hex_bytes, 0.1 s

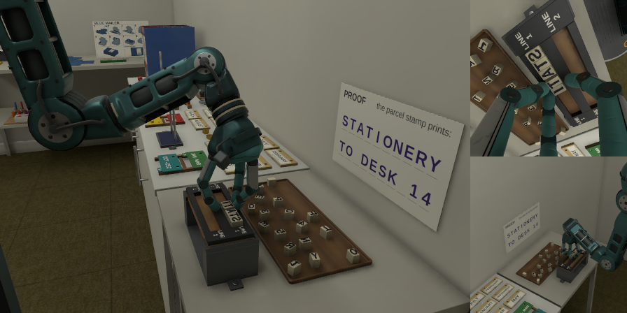R -1 339 586, -2 100 0, -72 -2 69, 18, tips 0 -8 152, 30 17 153, -9 5 153. Base. Camera 1173, 0 39 92, 100 0 0

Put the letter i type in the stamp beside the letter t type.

800800800800800800DCB8007E8804800800800800800800800800800
